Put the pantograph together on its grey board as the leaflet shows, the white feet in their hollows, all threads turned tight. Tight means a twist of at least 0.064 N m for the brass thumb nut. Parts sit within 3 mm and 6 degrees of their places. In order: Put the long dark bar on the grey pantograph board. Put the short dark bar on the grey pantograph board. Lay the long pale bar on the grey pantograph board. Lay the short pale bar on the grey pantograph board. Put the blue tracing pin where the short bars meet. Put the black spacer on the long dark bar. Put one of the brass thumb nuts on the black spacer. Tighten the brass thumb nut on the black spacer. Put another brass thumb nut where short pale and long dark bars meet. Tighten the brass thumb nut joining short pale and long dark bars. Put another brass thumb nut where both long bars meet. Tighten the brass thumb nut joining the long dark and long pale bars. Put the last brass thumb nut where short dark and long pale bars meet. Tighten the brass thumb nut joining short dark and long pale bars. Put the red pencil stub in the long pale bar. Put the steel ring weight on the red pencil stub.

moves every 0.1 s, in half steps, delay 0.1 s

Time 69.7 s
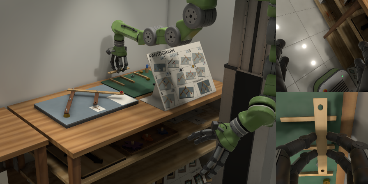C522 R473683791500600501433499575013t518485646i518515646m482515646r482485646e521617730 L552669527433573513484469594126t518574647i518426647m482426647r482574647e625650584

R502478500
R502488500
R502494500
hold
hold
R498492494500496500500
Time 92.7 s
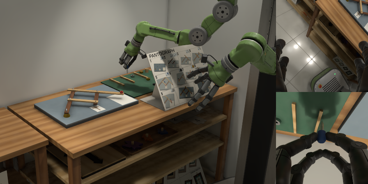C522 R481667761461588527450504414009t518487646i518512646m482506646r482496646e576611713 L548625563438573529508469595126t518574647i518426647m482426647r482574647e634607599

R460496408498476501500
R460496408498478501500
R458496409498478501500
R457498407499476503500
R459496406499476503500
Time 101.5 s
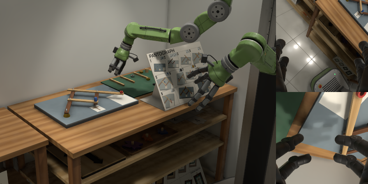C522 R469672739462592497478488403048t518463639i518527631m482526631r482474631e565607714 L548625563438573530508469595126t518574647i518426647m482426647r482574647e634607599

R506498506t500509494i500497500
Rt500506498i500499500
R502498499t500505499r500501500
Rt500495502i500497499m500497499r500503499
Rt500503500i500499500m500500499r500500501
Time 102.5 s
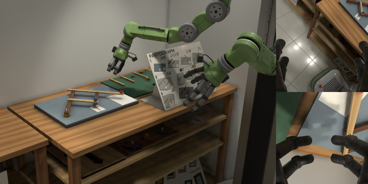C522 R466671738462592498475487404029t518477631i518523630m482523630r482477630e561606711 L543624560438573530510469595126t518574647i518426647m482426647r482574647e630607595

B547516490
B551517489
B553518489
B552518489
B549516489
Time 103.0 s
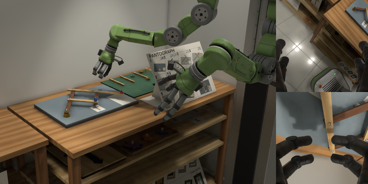C522 R448672724462593499471488405029t518477631i518523630m482523630r482477630e544606695 L517625542440573533513469594126t518574647i518426647m482426647r482574647e608607576

B544515490
B538513492
B531510493
B522507495
B511504498
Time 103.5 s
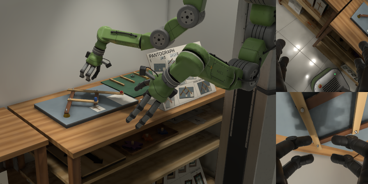C522 R434672714462593501468488406029t518477631i518523630m482523630r482477630e528606681 L498626530441573535516469594126t518574647i518426647m482426647r482574647e588607560

hold
hold
hold
hold
hold
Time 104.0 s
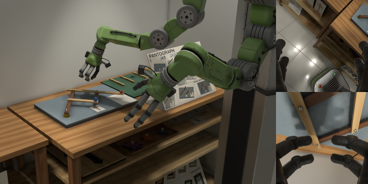C522 R434671714462592501468487406029t518477631i518523630m482523630r482477630e527606679 L498625530441573535517469594126t518574647i518426647m482426647r482574647e586607558

hold
hold
hold
hold
hold
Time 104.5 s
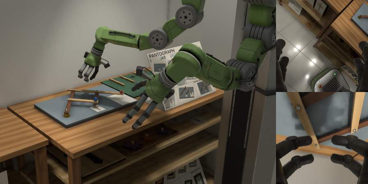C522 R433672713462593501468488406029t518477631i518523630m482523630r482477630e526606679 L497625529441573535517469594126t518574647i518426647m482426647r482574647e585607558

R506496508503502501500e502490499 Le501488502
R508492518506506504500
R516488537512510508500
R524484555517514510500
R530478572522516514500
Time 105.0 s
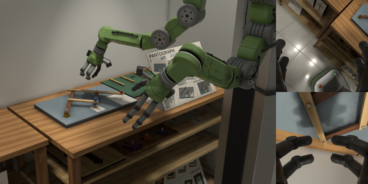C522 R436670720459591509463492407030t518477631i518523630m482523630r482477630e529606679 L497625529441573535517469594126t518574647i518426647m482426647r482574647e586605558

R536476580523520518500
R543478582521520517500
R549482581517520514500
R564494570504520505500
R581506558492520497500
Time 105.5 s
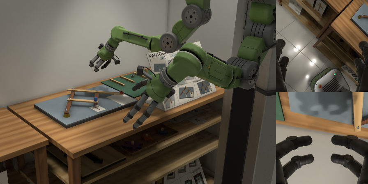C522 R447665742452582531448502415030t518477631i518523630m482523630r482477630e539610677 L497625529441573535517469594126t518574647i518426647m482426647r482574647e586606558

R588512551485518491500
R593514546481516487500
R595516546480518485500
R594518544480518485500
R595516546480518485500
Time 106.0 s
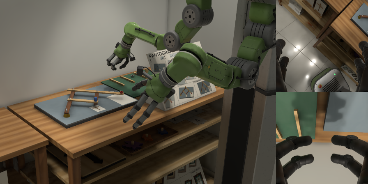C522 R472669755465590525434495425030t518477631i518523630m482523630r482477630e544610681 L497625529441573535517469594126t518574647i518426647m482426647r482574647e586606558

R595516546480518485500
R595516546482518484500
R596516545483518481500
R594516544483520481500
R594516544483520481500
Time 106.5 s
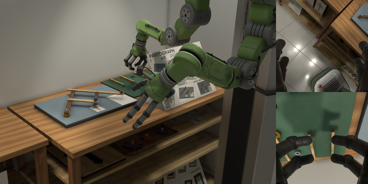C522 R498674767481597512421493439030t518477631i518523630m482523630r482477630e545606690 L497625529441573535517469594126t518574647i518426647m482426647r482574647e586606558

R591516543486518482500
R586516541488516483500
R571522532491514484500
R554528524492512488500
R534534513496508491500
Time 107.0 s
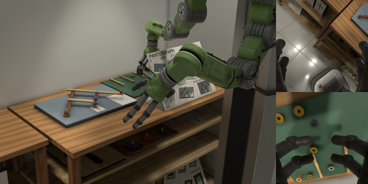C522 R520680777497600502412498452030t518477631i518523630m482523630r482477630e546601704 L497625530441573535517469594126t518574647i518426647m482426647r482574647e586605558

R518536507
R507528501
R502516499500500500500
R500506500
hold
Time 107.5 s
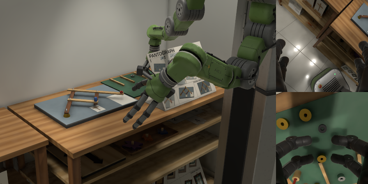C522 R524688779500600500411500455030t518477631i518523630m482523630r482477630e546600710 L497625529441573535517469594126t518574647i518426647m482426647r482574647e586606558

hold
hold
R502498499
hold
hold
R499498498
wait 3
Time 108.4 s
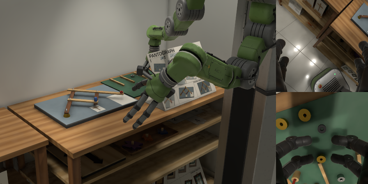C522 R523688779500600500411500455030t518477631i518523630m482523630r482477630e546600710 L497625530441573535517469594126t518574647i518426647m482426647r482574647e586606558

R502506499
R502516499
R502528499
R503536497
R502534499502502499500
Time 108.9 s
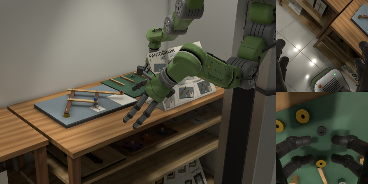C522 R523693779500600500411500454030t518477631i518523630m482523630r482477630e545599712 L497625530441573535517469594126t518574647i518426647m482426647r482574647e586606558

R502530499
R502526499
R501522497
R502514499
R502508499
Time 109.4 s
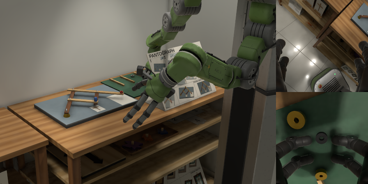C522 R523701779500600500411500455030t518477631i518523630m482523630r482477630e543596717 L497625529441573535517469594126t518574647i518426647m482426647r482574647e586606558

R502504499
hold
hold
Rt500503500i500498500m500498500r500502500
Rt500505500i500495500m500495500r500505500
hold
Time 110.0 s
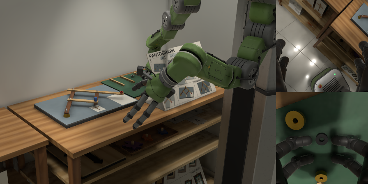C522 R523702779500600500411500455029t518478631i518523630m482523630r482477630e542594719 L497625529441573535517469594126t518574647i518426647m482426647r482574647e586606558

Ri500495500m500496500r500504500
Rt500502500i500495500m500496500r500504500
Rt500502500m500496500r500504500
Rt500503500i500496500m500496500r500504500
Rt500499500i500501500m500496500r500504500
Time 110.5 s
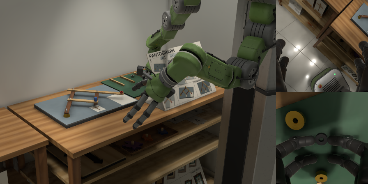C522 R523702779500600500411501455018t518482631i518516630m482516630r482484630e542594719 L497625529441573535517469594126t518574647i518426647m482426647r482574647e586606558

Ri500501500m500496500r500504500
Rt500498500m500496500r500504500
Rm500496500r500504500
Rm500496500r500504500
Rm500496500r500504500
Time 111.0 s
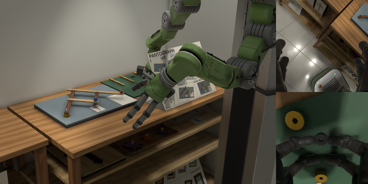C522 R523702779500600500411500455019t518481630i518516630m482511630r482489630e542594719 L497625529441573535517469594126t518574647i518426647m482426647r482574647e586606558

Rm500496500r500505500
Rm500496500
Rt500504499i500497499m500498499r500502499
Rt500506498i500494498m500496497r500504497
Rt500506498m500495497
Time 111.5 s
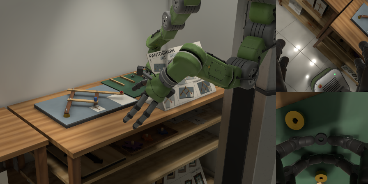C522 R523702779500600500411500455017t518483630i518516630m482507630r482493630e542595719 L497625529441573535517469594126t518574647i518426647m482426647r482574647e586606558

Ri500494498r500505498
R502494499t500504499
R502488499
R502484499
R502480499
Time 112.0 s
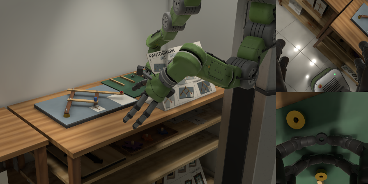C522 R523701779500600500410500455015t518484631i518515630m482506630r482494630e543596717 L497625530441573535517469594126t518574647i518426647m482426647r482574647e586606558

R502478499
R501474497
R498460496499500503500
R492446492500502504500
R481442482498504505500
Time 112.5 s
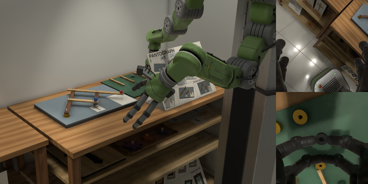C522 R523692778499600500410499456015t518484631i518515630m482506630r482494630e545599712 L497625530441573535517469594126t518574647i518426647m482426647r482574647e586606558

R465446470496508511500
R445456459494512516500
R432466451493514518500
R426470446492514521500
R425470444492514521500e497512464
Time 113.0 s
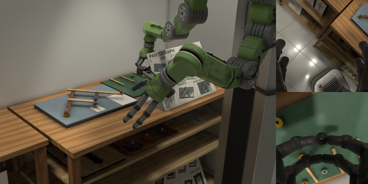C522 R509680768487599498407487465015t518484631i518515630m482506630r482494630e545602701 L497625529441573535517469594126t518574647i518426647m482426647r482574647e586606558

R425470444490516522500e498510466
R423470445490516522500e497508469
R423468445490516522500
R424470442488514523500
R422470443487514521500
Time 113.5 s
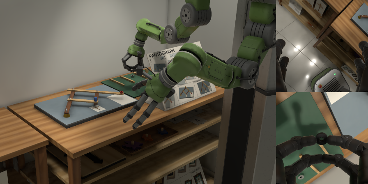C522 R487672753468594494408467480015t518484631i518515630m482506630r482494630e545604691 L497625529441573535517469594126t518574647i518426647m482426647r482574647e586605558

R425470444487514521500
R425470446487514521500
R429472448487512521500
R438476455488510518500
R448478462489510516500
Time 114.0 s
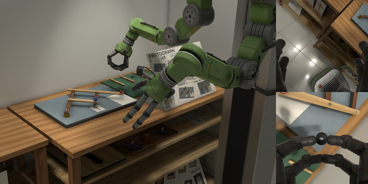C522 R466664739450586489414450496015t518484631i518515630m482506630r482494630e544605685 L497625529441573535517469594126t518574647i518426647m482426647r482574647e586605558

R459482468490508513500
R469486474493506510500
R479490483496504506500
R487492490498502505500
R496496495
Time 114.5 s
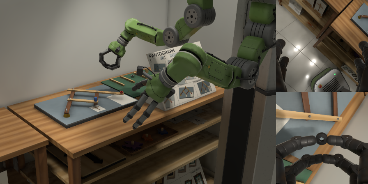C522 R456660732443581487418443504015t518484631i518515630m482506630r482494630e543605682 L497625529441573535517469594126t518574647i518426647m482426647r482574647e586605558

hold
hold
hold
B504501502
B514503508
B527506516
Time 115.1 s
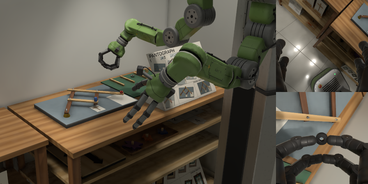C522 R455660731442580487419442504015t518484631i518515630m482506630r482494630e542605681 L497625529441573535516469594126t518574647i518426647m482426647r482574647e585605558

B536508522
B538509523
B532507519
B519504511
hold
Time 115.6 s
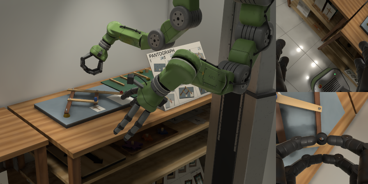C522 R432660709443581483418442498015t518484631i518515630m482506630r482494630e524605667 L488626510439573531510468594126t518574647i518426647m482426647r482574647e576605546

hold
hold
hold
hold
hold
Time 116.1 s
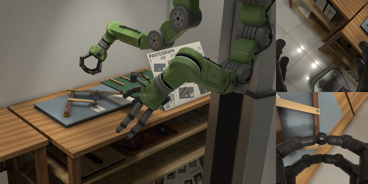C522 R434660710443580482419441498015t518484631i518515630m482506630r482494630e523605666 L491624512438573530509469595126t518574647i518426647m482426647r482574647e576605546

hold
hold
hold
hold
R499502492501500496500 L503498501
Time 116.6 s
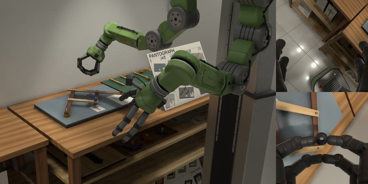C522 R431660708443580483419442498015t518484631i518515630m482506630r482494630e523605666 L489625510439573530509469595126t518574647i518426647m482426647r482574647e576605546

R492506477501502491500
R487512458503506484500
R484518442503508478500
R479522429503510471500
R477524421504510469500
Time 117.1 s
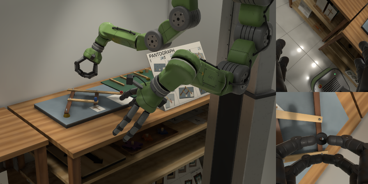C522 R429663700452587486412452500015t518484631i518515630m482506630r482494630e521605663 L489625510439573530509469595126t518574647i518426647m482426647r482574647e575605545

R478526419505510466500
R478526421506512468500
R480524426506512470500
R481522433506510475500
R483516445505508479500
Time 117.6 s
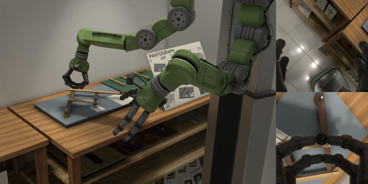C522 R423671679479598494402480509015t518484631i518515630m482506630r482494630e509601658 L489625510438573530509469595126t518574647i518426647m482426647r482574647e575605546

R489512457505506483500
R494508470502504489500 L504498501
R496508476501504491500
R493518475503504490500
R493530468502504489500
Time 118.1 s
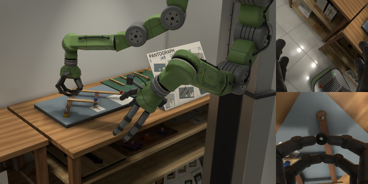C522 R420675668494600499401494514015t518484631i518515630m482506630r482494630e498597655 L489625510438573530509469595126t518574647i518426647m482426647r482574647e576605546

R494536477501504491500
R498536488
R501528496502500499500
R504516499
hold
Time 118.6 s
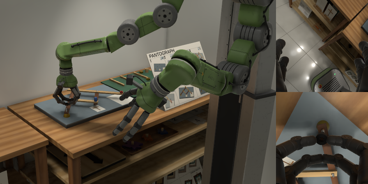C522 R418685663501600501401501517015t518484631i518515630m482506630r482494630e490594654 L489625510439573530509469595126t518574647i518426647m482426647r482574647e576605546

R504500501
hold
hold
R499504498
R497510497
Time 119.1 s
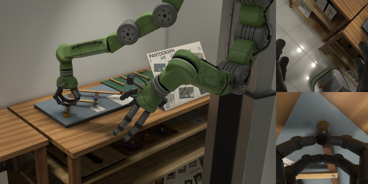C522 R419686663501600501401501516015t518484631i518515630m482506630r482494630e490595654 L489625510438573530509469595126t518574647i518426647m482426647r482574647e576605546

R497510499499500498500
R499510498
R502510499
R502512499
R502512499
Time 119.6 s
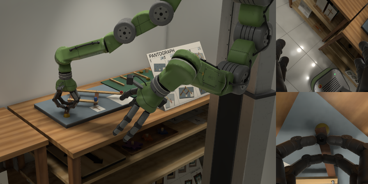C522 R418689663502600501401502517015t518484631i518515630m482506630r482494630e486593654 L489625510439573530509469595126t518574647i518426647m482426647r482574647e576605546

R502510499
R504508499
R502506499
hold
hold
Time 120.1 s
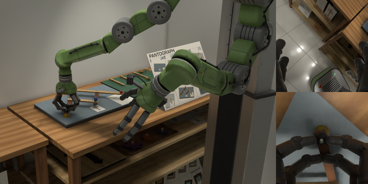C522 R418692663502600501401502516015t518484631i518515630m482506630r482494630e484593654 L489625510438573530509469595126t518574647i518426647m482426647r482574647e576605546

hold
Rt500502499i500497499m500498499r500502499
Rt500499500i500499500m500499500r500501500
Ri500501500m500501500r500499500
Rt500498500i500502500m500502500r500498500
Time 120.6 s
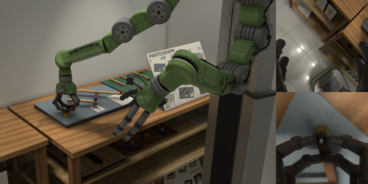C522 R418692663502600501401501517016t518484631i518516631m482507630r482494630e484593654 L489625510438573530509469595126t518574647i518426647m482426647r482574647e576605546

Rt500498500i500503500m500502500r500497500
Rt500497500i500503500m500503500r500497500
Rt500493500i500508500m500513500r500487500
Rm500514500r500486500
Rt500497500i500504500
Ri500500499
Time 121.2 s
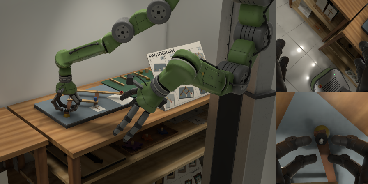C522 R418692663502600501401501517032t518476631i518524631m482519630r482481631e484593654 L489625510438573530509469595126t518574647i518426647m482426647r482574647e576605546

Rt500501500i500499500
hold
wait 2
R503490501
R503480501
R502466499
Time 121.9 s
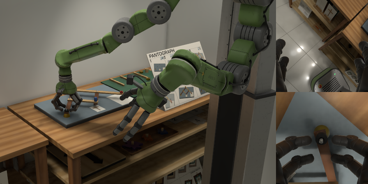C522 R418692663502600501401501516031t518477631i518523631m482523630r482477631e485593654 L489625510439573530509469595126t518574647i518426647m482426647r482574647e576605546

R504454499
R504448499
R504448499
R502454499
R503464501
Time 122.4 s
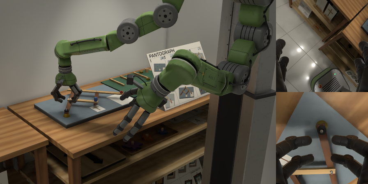C522 R418680663501600501401501517031t518477631i518523631m482523630r482477631e490593653 L489625510438573530509469595126t518574647i518426647m482426647r482574647e576605546

R503476501
R502486499
R500492500
hold
hold
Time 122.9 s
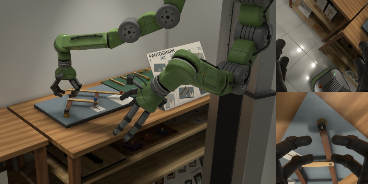C522 R418674663501600501401501516031t518477631i518523631m482523630r482477631e491592653 L489625510439573530509469595126t518574647i518426647m482426647r482574647e576605546

Rr500499500
Rt500495506i500506506m500506506r500494506
Rt500480515i500521515m500522515r500478515
Rt500465516i500539516m500539516r500461516
Rt500458510i500543510m500543510r500457510
Rt500470502i500530502r500470502
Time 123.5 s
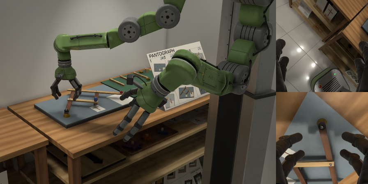C522 R418675663502600501401501517084t519451647i518551647m482551647r482449647e491592653 L489625510438573530509469595126t518574647i518426647m482426647r482574647e576605546

Rt500483499i500515499m500516499r500485499
Rt500494498m500505499r500495499
hold
R504498501t500503500i500497500m500497500r500502500
R507496508503500501500t500509500i500492500m500492500r500508500
R511496519504498501500t500513500i500489500m500488500r500511500
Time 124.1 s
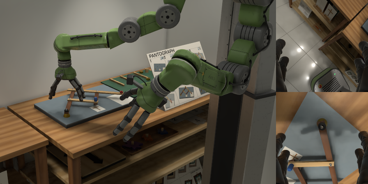C522 R418674663502600501401501516126t519427646i518573647m482573647r482427647e491592653 L489625510438573530509469595126t518574647i518426647m482426647r482574647e576605546

R522494539508496499500i500490499m500489499r500511499
R528490556515496499500t500507499i500490499m500489499r500510499
R539490573519496500500t500505500i500490500m500489500r500511500
R543488587522494501500t500505500i500489500m500488500r500512500
R547486592523494500500t500505500i500488500m500487500r500512500
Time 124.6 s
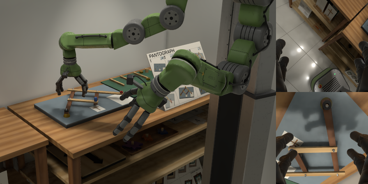C522 R424673675501599511401500513099t519442646i518557647m482556646r482443646e497595655 L489625510439573530509469595126t518574647i518426647m482426647r482574647e576605546

R545486592525494498500t500507500i500489500m500488500r500512500e537522508
R545488592525494498500t500508500i500489500m500488500r500512500
R544488590525496498500t500509500i500488500m500488500r500512500
R545488592525496498500t500509500i500488500m500488500r500512500
R547488592525494498500t500509500i500488500m500488500r500512500
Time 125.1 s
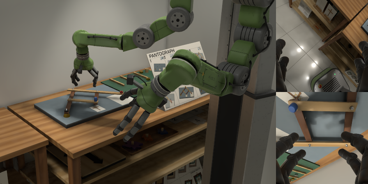C522 R436669701501595532400499508072t519453647i518541647m482538647r482461647e508600658 L489625510439573530509469595126t518574647i518426647m482426647r482574647e575606545

R547488592525494498500t500509500i500488500m500495500r500511500
R544488588525494498500t500512500i500495500m500495500r500505500
R538490578523496498500t500512500i500495500m500496500r500504500
R534490566519496500500t500505500m500499500
R527492554516496498500t500502499i500491498m500492498r500508498
